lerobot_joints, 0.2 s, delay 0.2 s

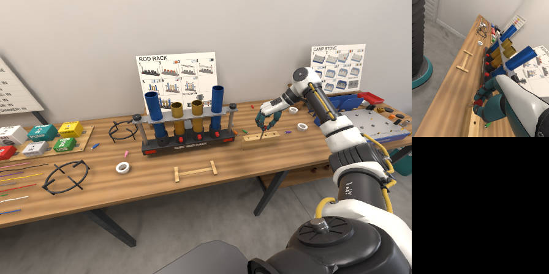R joints 29 68 79 98 -97 -62, 422 -528 206, 0 0 -100, 50 87 0, 9, tips 15 33 124, 24 55 125, 6 59 125, -10 43 56, -22 42 51. Torso joints 344. Base. Head -28 42. Camera 83 -46 649, 63 -34 -70, -47 -88 1
{"j1.pos": 28.9, "j2.pos": 67.6, "j3.pos": 79.1, "j4.pos": 97.7, "j5.pos": -96.8, "j6.pos": -62.1, "grip.pos": 9, "thumb_x.pos": 15.0, "thumb_y.pos": 32.9, "thumb_z.pos": 124.3, "index_x.pos": 23.8, "index_y.pos": 55.2, "index_z.pos": 125.1, "middle_x.pos": 5.5, "middle_y.pos": 58.6, "middle_z.pos": 125.4, "ring_x.pos": -9.8, "ring_y.pos": 43.0, "ring_z.pos": 55.9, "little_x.pos": -21.8, "little_y.pos": 42.0, "little_z.pos": 50.9, "t1.pos": 343.9, "forward.pos": 0.0, "left.pos": 0.0, "turn_left.pos": 0.0, "pan.pos": -27.9, "tilt.pos": 42.0}

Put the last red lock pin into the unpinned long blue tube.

{"j1.pos": 28.1, "j2.pos": 68.3, "j3.pos": 80.7, "j4.pos": 98.3, "j5.pos": -96.0, "j6.pos": -61.0, "grip.pos": 0, "thumb_x.pos": 15.2, "thumb_y.pos": 42.4, "thumb_z.pos": 121.9, "index_x.pos": 22.9, "index_y.pos": 51.4, "index_z.pos": 123.5, "middle_x.pos": 5.5, "middle_y.pos": 51.1, "middle_z.pos": 121.9, "ring_x.pos": -10.2, "ring_y.pos": 42.5, "ring_z.pos": 55.8, "little_x.pos": -21.5, "little_y.pos": 42.1, "little_z.pos": 51.0, "t1.pos": 343.9, "forward.pos": -9.1, "left.pos": 35.0, "turn_left.pos": 2.7, "pan.pos": -27.9, "tilt.pos": 42.0}
